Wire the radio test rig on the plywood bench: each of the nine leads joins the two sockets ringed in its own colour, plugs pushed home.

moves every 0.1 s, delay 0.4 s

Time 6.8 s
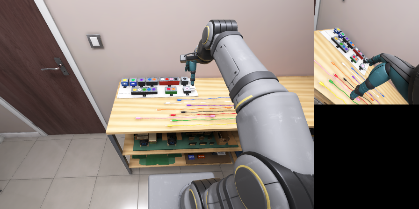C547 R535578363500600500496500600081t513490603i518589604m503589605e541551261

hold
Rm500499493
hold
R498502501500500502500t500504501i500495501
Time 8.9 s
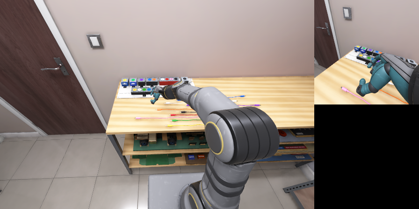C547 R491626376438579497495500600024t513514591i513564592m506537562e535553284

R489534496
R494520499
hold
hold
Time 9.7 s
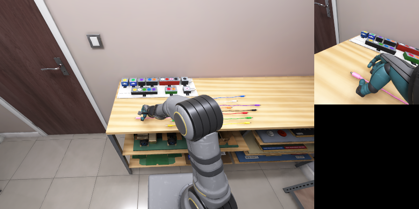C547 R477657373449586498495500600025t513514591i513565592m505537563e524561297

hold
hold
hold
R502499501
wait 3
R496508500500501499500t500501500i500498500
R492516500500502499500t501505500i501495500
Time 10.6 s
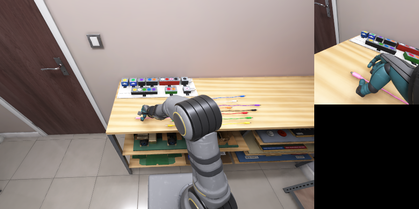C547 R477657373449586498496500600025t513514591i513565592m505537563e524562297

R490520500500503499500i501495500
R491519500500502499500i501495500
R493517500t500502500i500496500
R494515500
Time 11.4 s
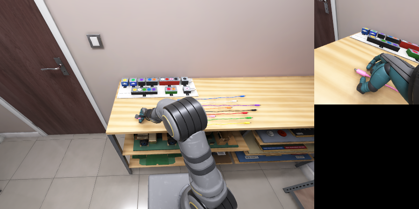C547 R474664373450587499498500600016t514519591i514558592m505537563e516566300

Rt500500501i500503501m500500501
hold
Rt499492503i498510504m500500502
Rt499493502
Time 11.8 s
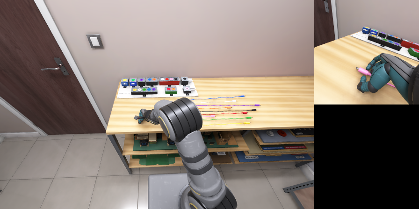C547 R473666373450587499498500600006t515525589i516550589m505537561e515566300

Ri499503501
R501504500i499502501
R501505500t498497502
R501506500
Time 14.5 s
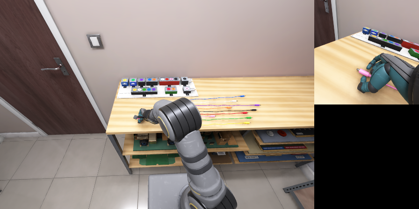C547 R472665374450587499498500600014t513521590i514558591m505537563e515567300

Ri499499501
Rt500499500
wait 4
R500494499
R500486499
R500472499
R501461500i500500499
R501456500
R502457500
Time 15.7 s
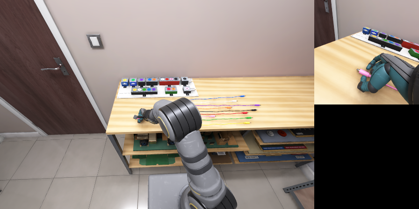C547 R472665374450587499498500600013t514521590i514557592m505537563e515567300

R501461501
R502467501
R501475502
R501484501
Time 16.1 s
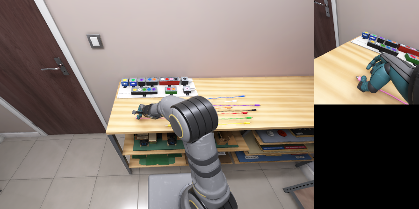C547 R472654374450587499498501600013t514521590i514557591m505537563e522562297

R500492501500499500500
R500497500
hold
hold
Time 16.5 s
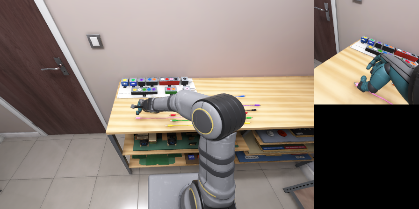C547 R472644374450587499498500600013t514521590i514557591m505537563e534559296

hold
hold
hold
hold
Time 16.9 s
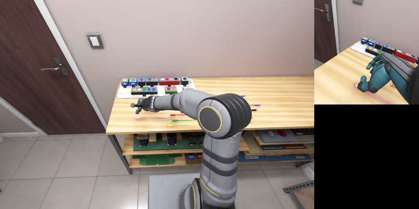C547 R472643374450587499498500600013t514521590i514557591m505537563e538559297

B505498500
B517494500
B533490500
B543486499
B545485499
B538487500
B524493500
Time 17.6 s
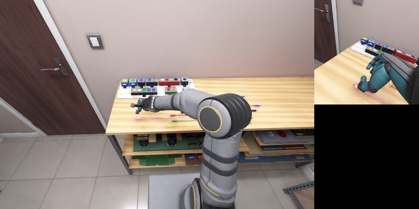C546 R471637373450587499498500600013t514521590i514557591m505537563e537554297

hold
hold
hold
hold
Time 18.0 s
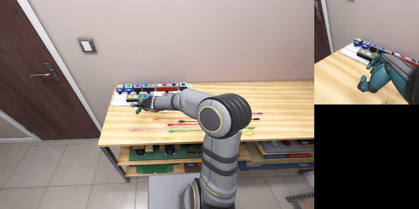C547 R473637375450587498498500600013t514521590i514557591m505537563e539553298

hold
hold
hold
hold
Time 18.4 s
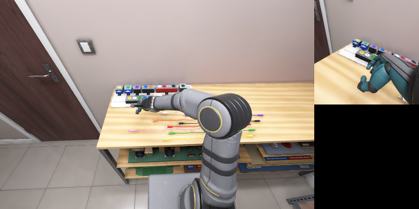C546 R471639371450587499498500600013t514521590i514557591m505537563e536555295

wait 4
R505495507503499497500
R510490516507498494500
R517483528512497488500
R524478538517495483500
R530475545520495477500
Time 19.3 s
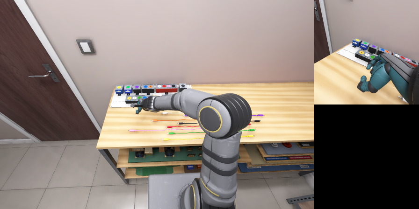C547 R471639371450587499498500600013t514521590i514557591m505537563e536555294

R533474546520494473500
R533476544519495470500
R533480540517496468500
R532484536516497466500
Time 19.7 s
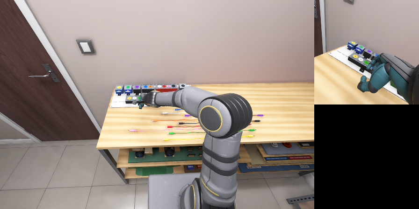C547 R476635380462592509494488599013t514521590i514557591m505537563e537556295

R531487533514498465500
R532489532513499465500
R532491532512499465500
R533493533511498464500
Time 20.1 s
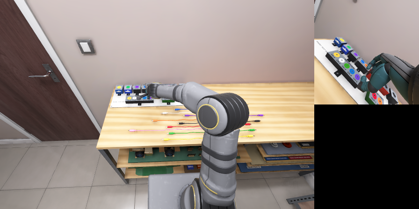C547 R487628394491596526482473594013t514521590i514557591m505537563e536557296

R535495536510497464500
R538498542508496464500
R540501547507494464500
R542504554505492465500
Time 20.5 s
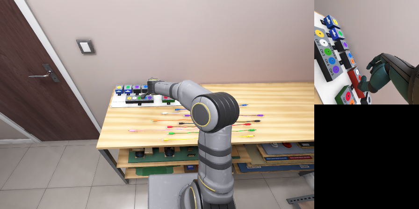C547 R498625404526589539469470590013t514521590i514557591m505537563e534559300

R542508557504491467500
R537516552502491473500
R530524543502493480500
R520533531501495487500
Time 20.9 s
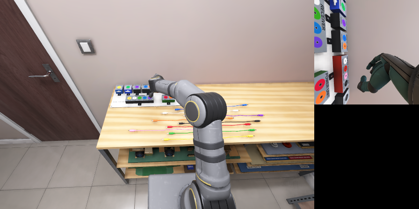C547 R510624417554569547454477586013t514521590i514557591m505537563e532565307

R513537522501496492500
R508537515
R505532510
R503522505
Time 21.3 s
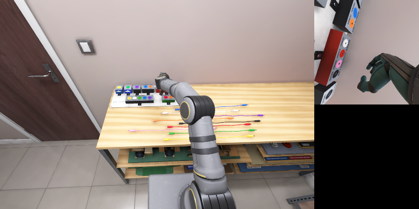C547 R522628433567551554442490581013t514521590i514557591m505537563e531576316

hold
hold
hold
hold
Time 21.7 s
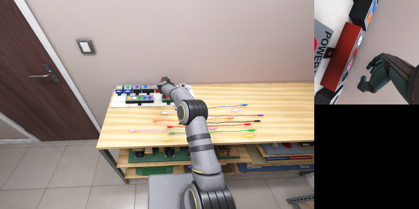C547 R525639438568547556440493579013t514521590i514557591m505537563e531586321

hold
R500499500
hold
hold
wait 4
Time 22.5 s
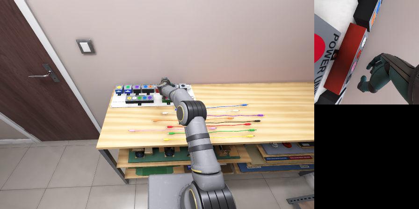C547 R524641438568547556439493579013t514521590i514557591m505537563e530588322

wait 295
R501491500t499494500i499505500
R499481499499500501500t499492501i499508500
R494470494498500504500
R487466487495499508500
R474467476492498516500t500499500i500501500
R462472466488497523500
R453477458485497528500
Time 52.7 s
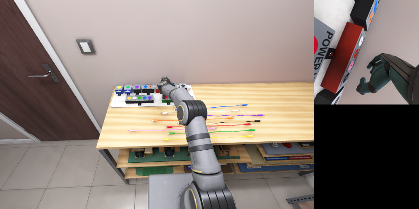C547 R524638438568547556440493579022t513516590i513563591m505537563e530587322

R448481453483496531500
R446485450482497532500
R445489447481497532500
R444495444480499531500
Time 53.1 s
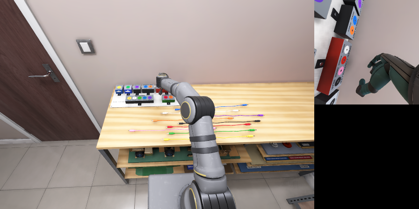C547 R516629431558563552440489579025t513514591i513565591m505537563e532578317

R444501441479500531500
R444507439478502530500
R445512437478503529500
R446517436478505529500
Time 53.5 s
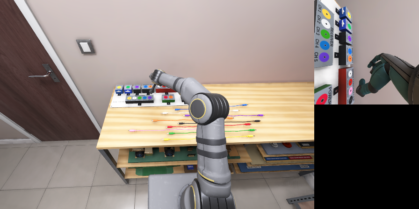C547 R498625415531586540442484580024t513514591i513565591m505537563e537569311

R448520435479508528500
R449523434480512527500
R451525434481515525500
R456524436484517522500
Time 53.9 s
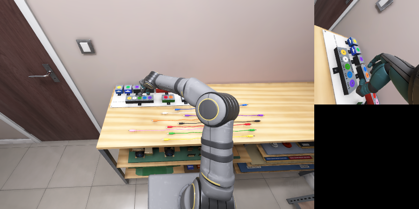C547 R480628396502598520448484584024t513514591i513565591m505537563e540565307

R460521440486519519500
R466517445489520517500
R470512451491519514500e451487453
R474508456493518513500e460491456
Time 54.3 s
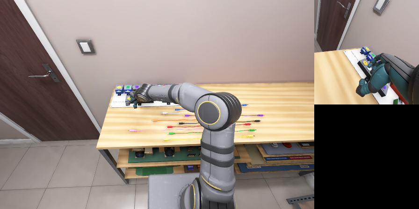C547 R461636373472596500465490593024t513514591i513565591m505537563e535559300

R478504462494517511500
R482504469495515509500
R487502478497511507500
hold
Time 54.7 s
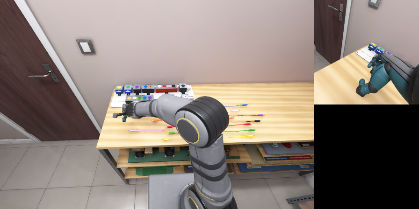C547 R451641359459591497483496599024t513514591i513565591m505537563e523555290

hold
hold
hold
hold
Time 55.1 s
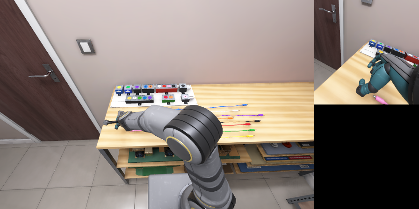C547 R445642349450587499498500600024t513514591i513565591m505537563e517554282

hold
B500495500
B500482500
B500466499
B501453499
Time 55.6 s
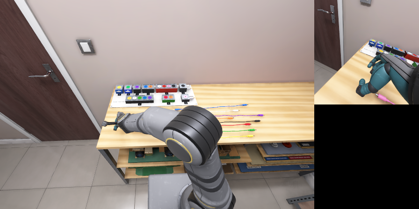C547 R445642348449586500500500600024t513514591i513565591m505537563e516554281

B501449499
B501454499
B500467499
B500484500
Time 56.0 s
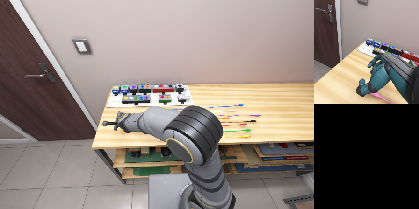C546 R451642350449586500499500600024t513514591i513565591m505537563e521554283

hold
hold
hold
hold
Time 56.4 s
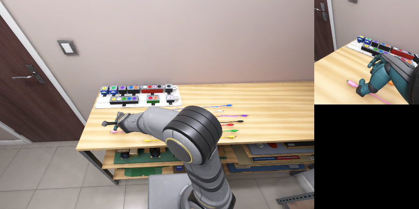C547 R443643350449586500500500600024t513514591i513565591m505537563e514555282

hold
hold
R501506499
R501513497
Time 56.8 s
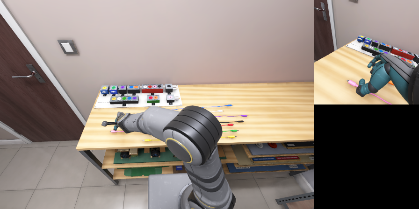C547 R443643350449586500500500600024t513514591i513565591m505537563e514555283

R499523497
R496528497
R495528498
R494523498
R496514499
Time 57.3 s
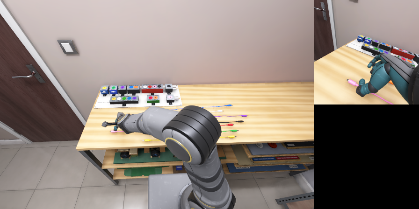C547 R442644349449586500500500600024t513514591i513565591m505537563e514555283

hold
hold
hold
hold
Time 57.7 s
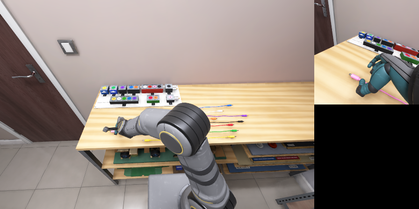C547 R441653349450586500500500600024t513514591i513565591m505537563e511558288

R497505500500500499500t500505500i500495500
R493510500
R490514500500500498500i501495500
R490514499500500498500i501495500
R492512500500500498500i501495500
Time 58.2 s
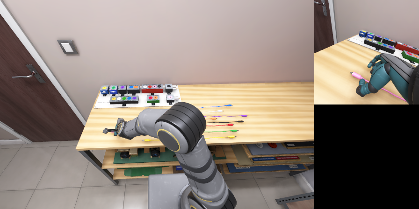C547 R440655348449586500500500600024t513514591i513565591m505537563e510559289

R494510500t500502500i500495500
R496506501t501503500i500495500
R498505500t501504500i500495500
R499503500t501504500i501495500
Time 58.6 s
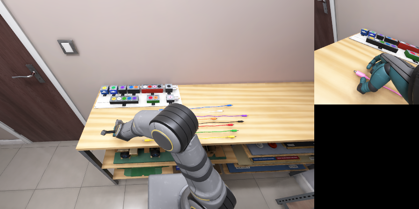C547 R437659348451587500500500600016t513519591i514558591m505537563e507561291

Rt501504500i501495500
R500501500t500503500i500495500
Rt500503499i500495500
Rt500503499i500495500
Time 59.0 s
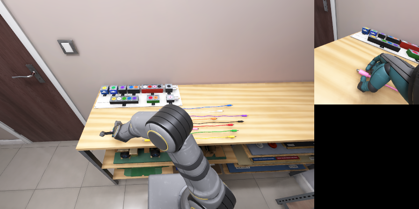C547 R436661348452588500500500600010t514522591i515553592m505537563e505563292

Rt500503500i501495500
Rt500499500i500499499
Rt500502499i500497498m500500499
Rt501505497i501495496m500500497
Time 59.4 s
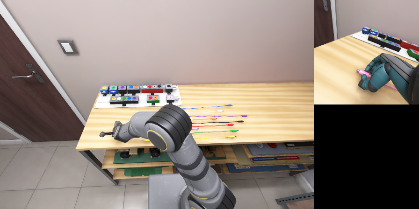C547 R436661348452588500500500600003t515526591i515547592m505537563e504564292

hold
R501498501t501505498i501496498m500500497
R501490501t500503499i501497499m500500497
R502480503
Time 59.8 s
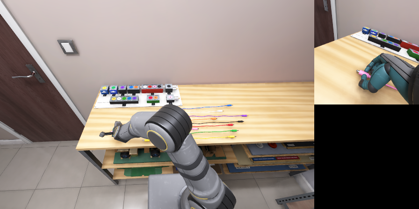C547 R436662348452588500500500600003t515526591i516546592m505537562e504564292

R504470510501499501500m500500497
R508464520503498501500
R514461537507497502500
R521459553511495501500
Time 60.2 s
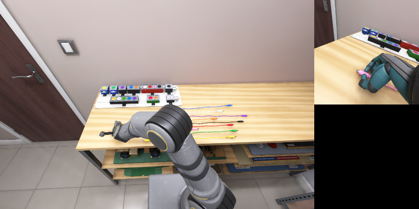C547 R436660348452588500500500600002t515526590i516546592m505537558e505563291

R528458565516494497500
R533458570521494490500
R535460567525495483500t500504499i500496498
R535463562527495478500
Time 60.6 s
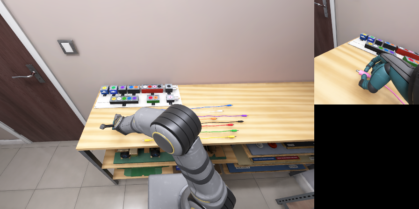C547 R438650355451587502498496600002t515526590i516546592m505537556e508560289

R535467557526495474500t500505498i500495497m500501499
R535471554525495472500t501506497m500501498
R536475551522495470500t501507497i501494497
R536480549520495468500i502493496m500500498
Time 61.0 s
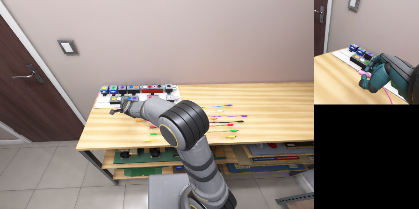C547 R448638376460590519490475596002t515526591i516546592m505537556e512559291

R537485547517495466500i501493496
R537489545514495465500
R536492543512494464500
R536494542511493463500
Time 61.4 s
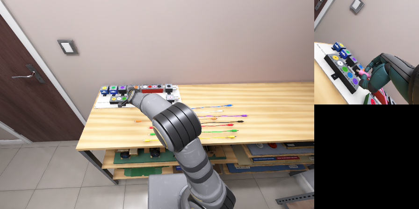C547 R459629393485590540474457587003t515526591i516546592m505538554e508561291

R536496543510491463500
R537499545510490464500
R538503548510488465500
R538507549510486467500
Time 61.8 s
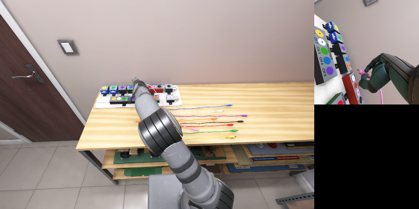C547 R472626408516583553453459578003t515526591i516545592m505537553e500567292

R535514547509486470500
R531521543508487475500
R523530535506490481500
R516535527504493488500
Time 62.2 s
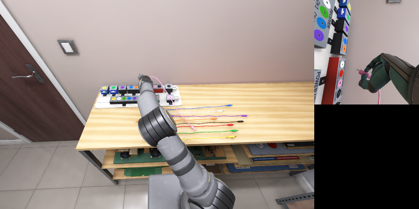C547 R484625422539566564431475568003t515526591i516545592m505537553e498574300

R509535518t500506497i501495497
R504531511501498497500t500504498i501496498
R502521506500499499500i501497498m500500501
Rm500500502
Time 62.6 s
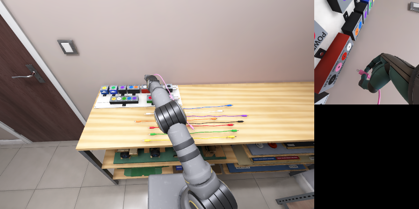C547 R492628435545550574418491556003t515526591i516545592m505537553e508577313

hold
R501501500m500500502
hold
hold
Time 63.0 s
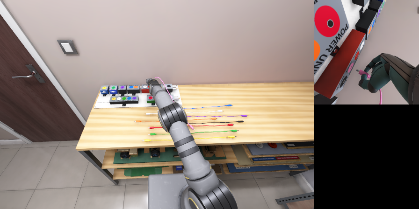C547 R493637439545547576416493554003t515526591i516545592m505537553e511585319

hold
hold
hold
R500499499
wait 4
R501504499502500498500
